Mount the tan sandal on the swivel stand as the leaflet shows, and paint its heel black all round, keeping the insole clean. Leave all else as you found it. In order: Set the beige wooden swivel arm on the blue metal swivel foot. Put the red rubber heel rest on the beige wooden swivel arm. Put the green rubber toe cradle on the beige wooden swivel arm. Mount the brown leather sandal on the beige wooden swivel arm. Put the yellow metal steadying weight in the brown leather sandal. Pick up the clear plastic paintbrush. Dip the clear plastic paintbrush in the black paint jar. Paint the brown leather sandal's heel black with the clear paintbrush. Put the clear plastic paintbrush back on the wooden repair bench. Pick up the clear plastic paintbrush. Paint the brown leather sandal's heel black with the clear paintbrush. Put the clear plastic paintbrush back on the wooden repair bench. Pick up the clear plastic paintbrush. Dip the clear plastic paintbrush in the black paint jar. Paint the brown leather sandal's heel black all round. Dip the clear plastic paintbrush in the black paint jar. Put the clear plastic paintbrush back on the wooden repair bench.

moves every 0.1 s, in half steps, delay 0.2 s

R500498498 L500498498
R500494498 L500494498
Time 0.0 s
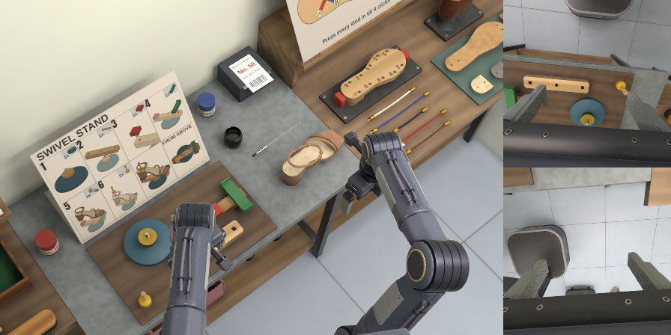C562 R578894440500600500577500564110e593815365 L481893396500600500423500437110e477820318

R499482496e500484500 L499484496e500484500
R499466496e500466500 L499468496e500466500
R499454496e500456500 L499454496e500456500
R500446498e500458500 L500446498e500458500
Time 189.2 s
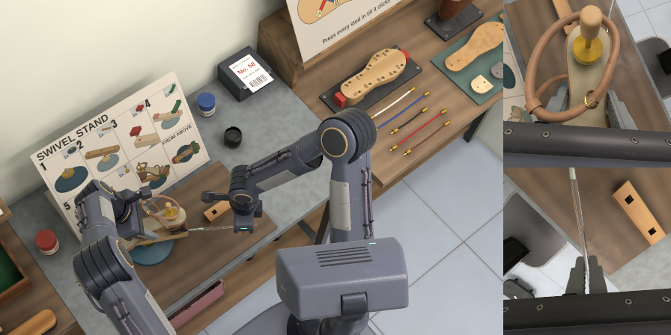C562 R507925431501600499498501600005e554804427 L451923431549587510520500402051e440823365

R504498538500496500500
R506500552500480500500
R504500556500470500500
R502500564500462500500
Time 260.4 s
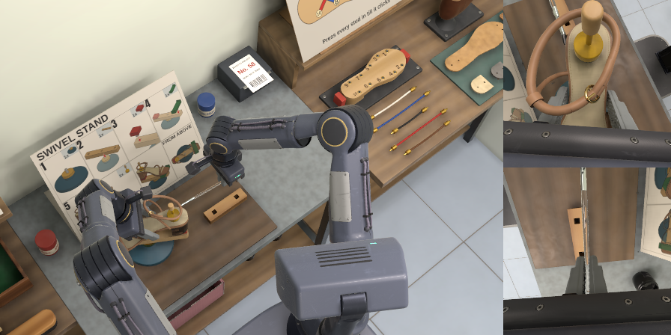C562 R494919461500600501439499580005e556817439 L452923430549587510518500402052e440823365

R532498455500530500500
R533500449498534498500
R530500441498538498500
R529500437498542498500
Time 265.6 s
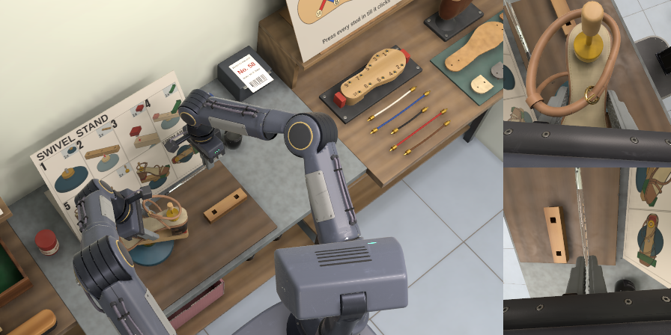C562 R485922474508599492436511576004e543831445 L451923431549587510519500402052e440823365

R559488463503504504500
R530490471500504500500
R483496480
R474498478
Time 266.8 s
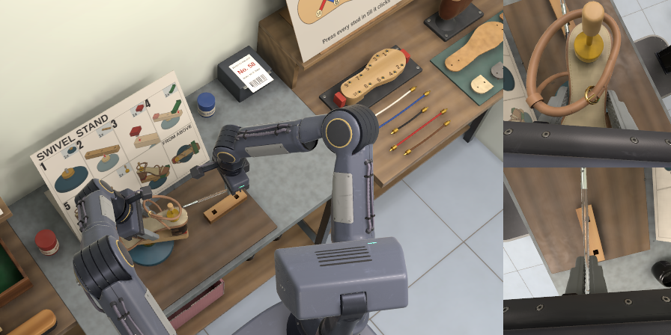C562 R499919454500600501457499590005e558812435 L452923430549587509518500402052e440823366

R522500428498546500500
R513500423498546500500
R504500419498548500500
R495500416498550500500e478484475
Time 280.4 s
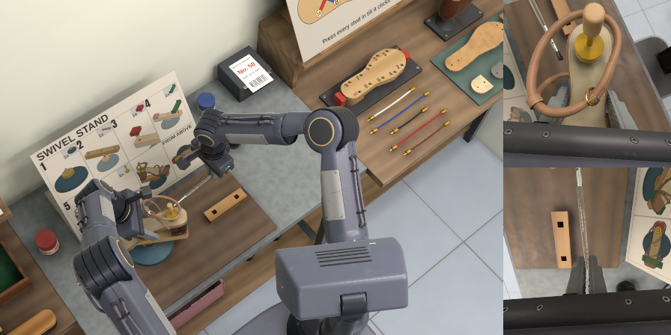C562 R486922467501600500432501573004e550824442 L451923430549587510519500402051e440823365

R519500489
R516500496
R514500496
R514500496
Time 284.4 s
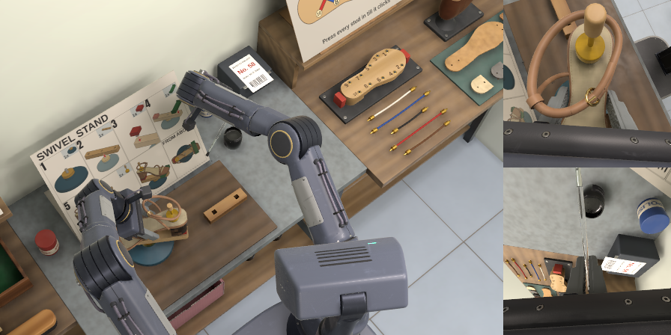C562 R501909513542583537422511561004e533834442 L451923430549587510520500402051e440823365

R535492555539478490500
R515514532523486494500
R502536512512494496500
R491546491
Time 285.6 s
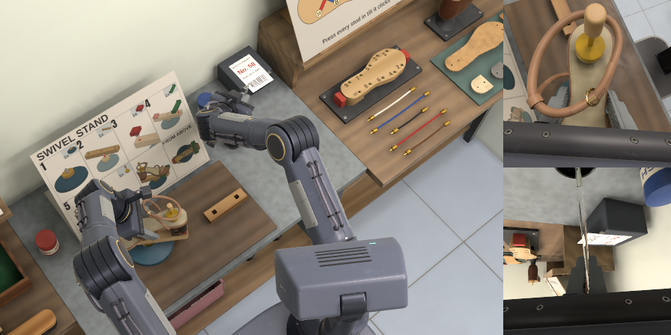C562 R508917526537556574411500545004e531834441 L451923430549587510520500402051e440823365

hold
R503490504
R505480509
R511466517
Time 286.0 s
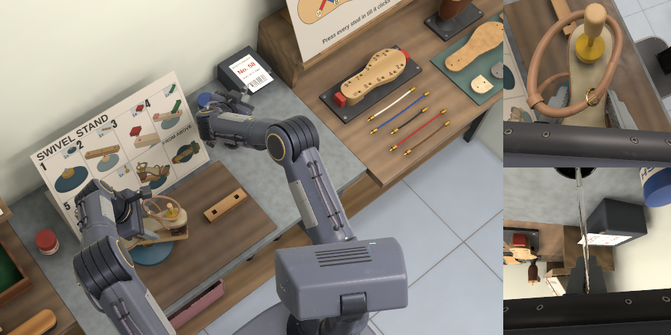C562 R508917526537556574411500545004e531834441 L451923431549587510520500402051e440823365

R513454520
R512448510498500500500
R505452495494502503500
R492468471483510507500
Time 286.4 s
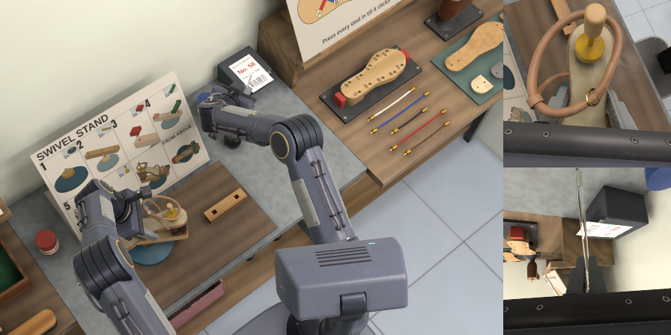C562 R510910529537556574411500545004e533831441 L451923431549587510520500402051e440823365

R476490449469520509500
R464510435459524510500
R456522426451528513500
R455530416447530514500
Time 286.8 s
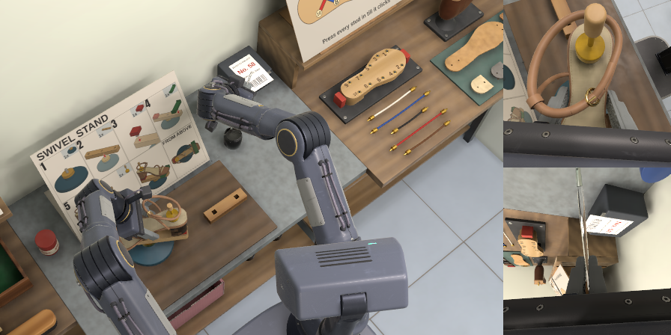C562 R508904524540566564414502551004e535827440 L451923431549587510520500402051e440823365

R454534406446530516500
R452538394446532516500
R451538386444532517500
R450540380446532514500
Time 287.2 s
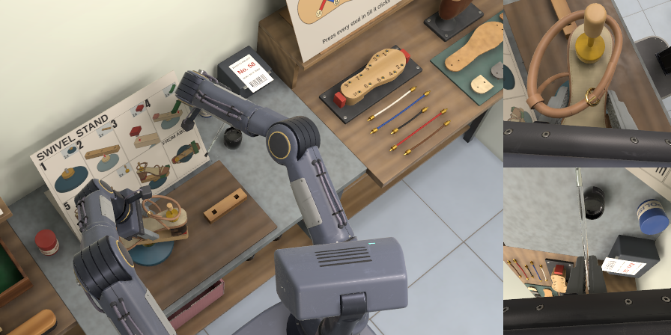C562 R498910508541587526425515565004e531835442 L451923431549587510520500402051e440823365

R453536386449530514500e490554512
R464528410461522510500e498544510
R479518438475516508500
R491508467488508504500
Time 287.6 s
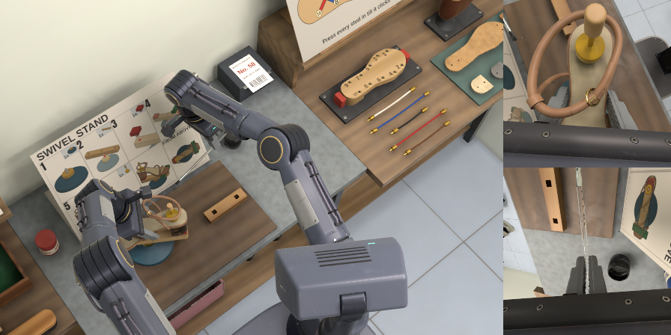C562 R487918484531593483438534571004e527845444 L451923431549587510520500402051e440823365

R498502484494504501500
hold
R500500498
hold
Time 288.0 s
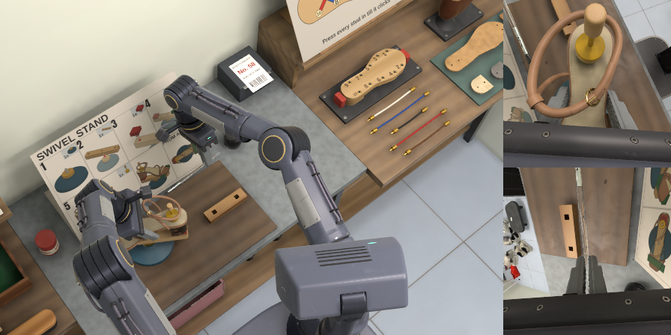C562 R484921476526591469441541570004e528848445 L451923431549587510520500402051e440823366

hold
hold
hold
hold
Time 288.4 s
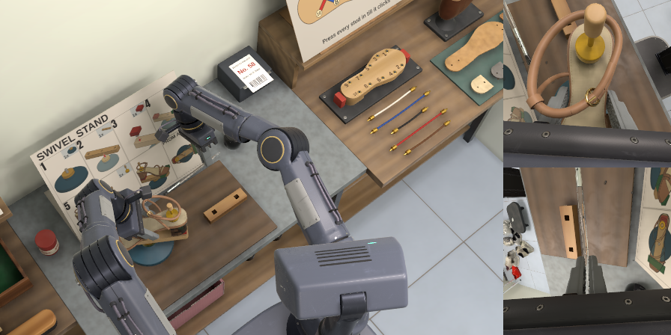C562 R484921476527591469442541570004e527849445 L451923431549587510520500402051e440823366

hold
hold
hold
hold
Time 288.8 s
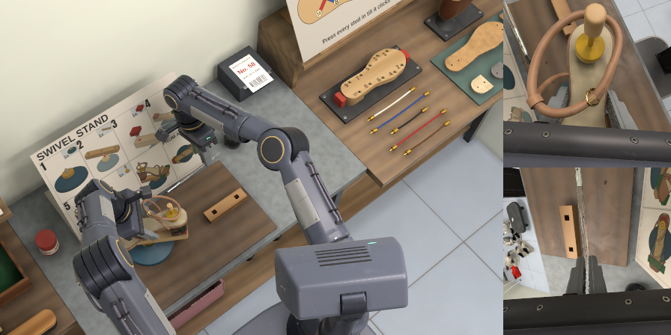C562 R484921476527591469442541570004e527849445 L451923431549587510520500402051e440823366

hold
hold
hold
hold
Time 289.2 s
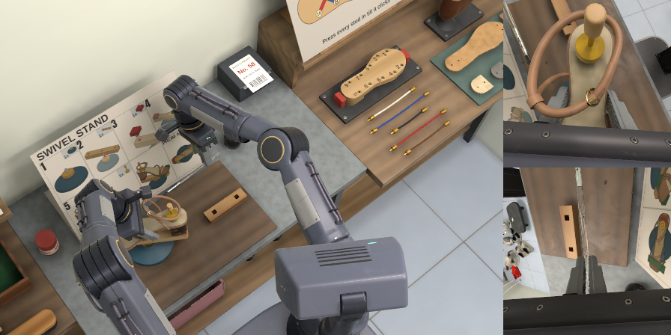C562 R484921476527591469442541570004e527849445 L451923431549587510520500402051e440823366

R504498497502500502500
R509498493514504510500
R516498487525510517500
R521498481532514524500
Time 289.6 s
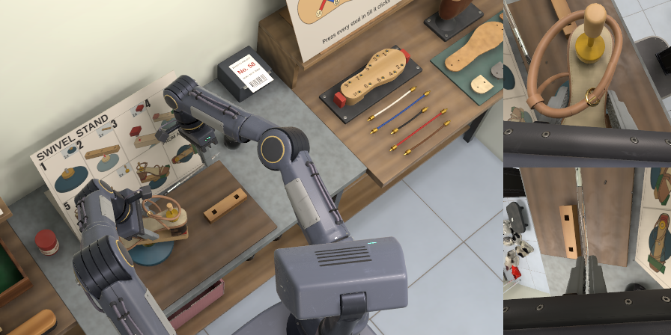C562 R484921476526591469442540570004e528848445 L451923431549587510520500402051e440823366

R523500478537514529500
R530500473534518527500
R543502463523522519500
R552504458511526508500
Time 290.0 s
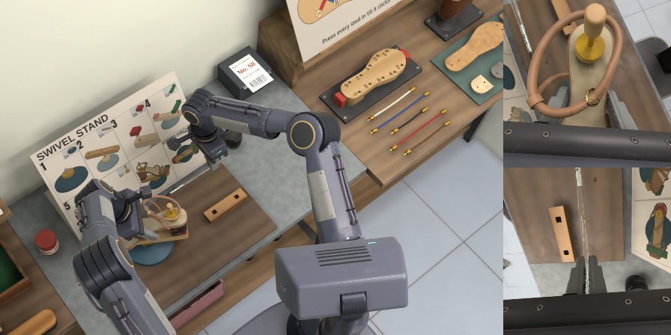C562 R488921473510599489444514581004e544830445 L451923431549587510520500402051e440823366

R561504450505528503500
R565502446500530500500
R563502438500528500500
R557502433500526498500
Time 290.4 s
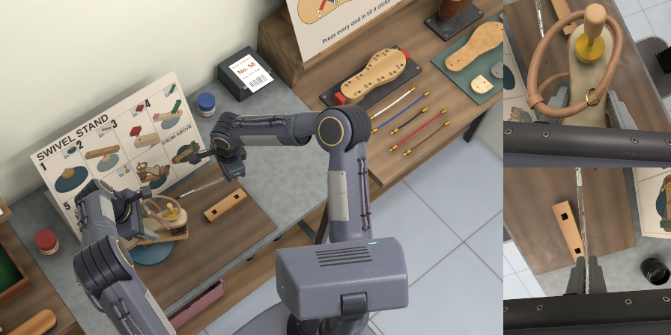C562 R498922464500600501459499591004e556817439 L451923431549587510520500402051e440823366

R546502426498526498500
R537502422498526500500e512474472
R522504420500526500500e500478476
R508504418500526500500
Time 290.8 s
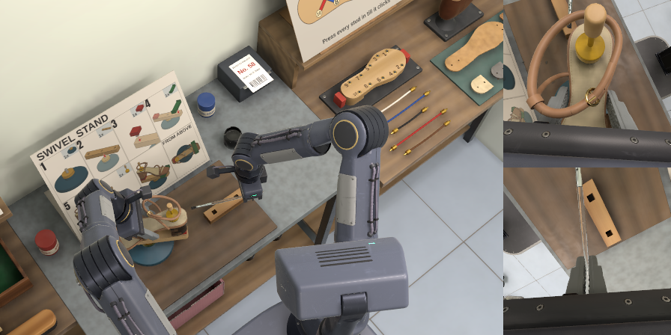C562 R510923451500600500479500598004e562808432 L451923431549587510520500402051e440823366

R496502418500528498500
R488502417500528498500
R478502420500528500500
R471504426500528500500
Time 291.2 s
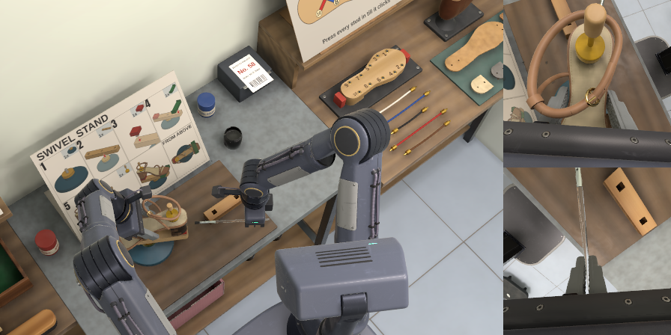C562 R512924434500600500498500600004e560803427 L451923431549587510520500402051e440823366

R463504431498530500500
R454504438498532500500
R451504445500534500500
R449504459500530500500
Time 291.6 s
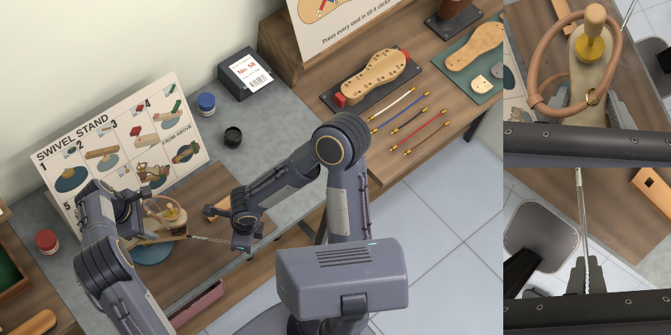C562 R506925418501600500520500598004e549801422 L451923431549587510520500402051e440823366

R453502483500516502500
R469500509
R497498531
R514498536
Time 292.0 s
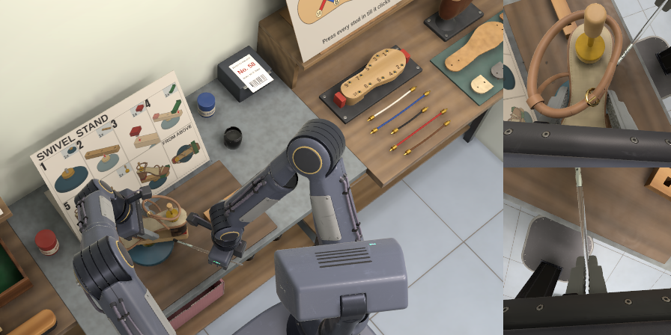C562 R496926410501600500538500592004e538802419 L451923431549587510520500402051e440823366

R518500524
R516500512
R515500504502506498500
R517500504
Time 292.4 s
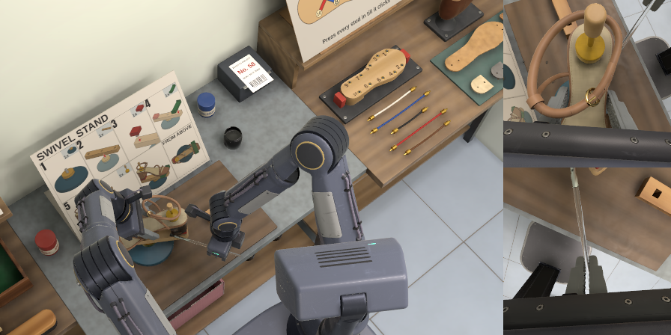C562 R496926416500600499536501593005e541803421 L451923431549587510520500402051e440823366

R515500504
R515500504
R515500504
R518500511502500500500
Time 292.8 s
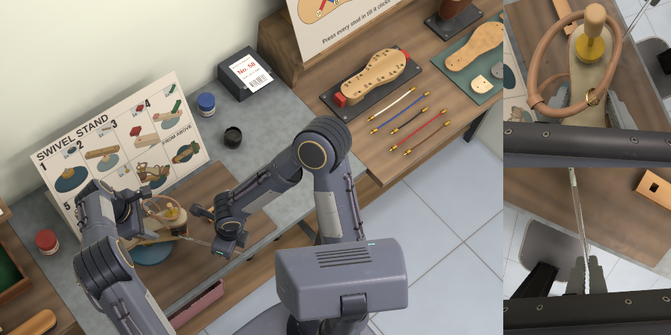C562 R498926416500600499536500593005e542802421 L451923431549587510520500402051e440823366

R522500525502490500500
R525502543500474500500
R522502565500458500500
R525500561502458500500
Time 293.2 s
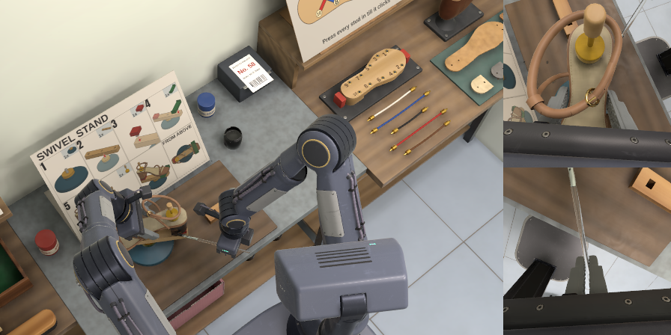C562 R502926418501600500532500595005e545802422 L451923431549587510521500402051e440823366

R530500512502482500500
R523496466502508502500
R506490445502518500500e491484477
R483484444502520500500
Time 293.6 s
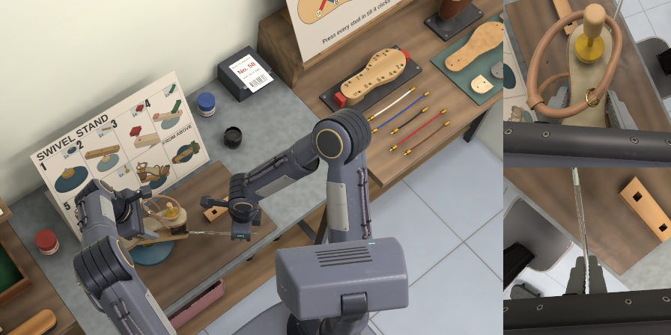C562 R507927427500600499507501600004e552804427 L451923431549587510520500402051e440823365

R467478442500526500500
R464476451498526500500
R477486471
R495496491500504500500
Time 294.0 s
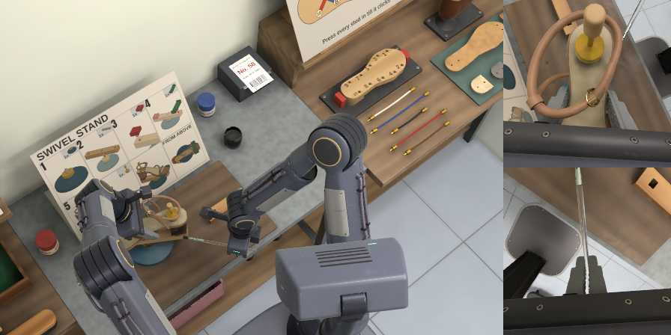C562 R504924416500600501523499597004e548800421 L451923431549587510520500402051e440823366

hold
hold
R488490488500510500500
R474482478500520500500
